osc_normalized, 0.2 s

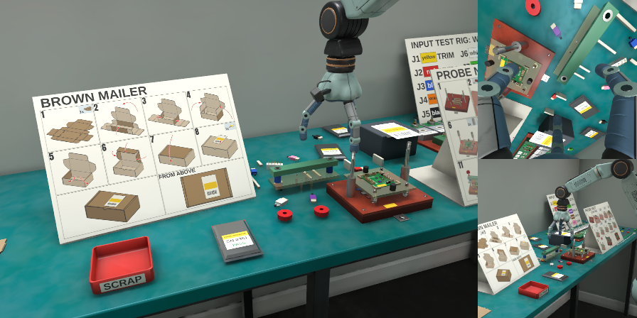R 476 58 127, 0 0 -100, 100 1 0, 130, tips 0 -73 147, 63 36 147, -63 37 147. Base. Camera -232 486 424, 89 -24 -39, -28 -96 -5

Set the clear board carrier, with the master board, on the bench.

[-0.240, -0.150, 0.089, 0.000, 0.000, 0.000, -0.83, 0.000, 0.000, 0.000, 0.000, 0.000, 0.000, 0.000, 0.000, 0.000, 0.000, 0.000, 0.000]
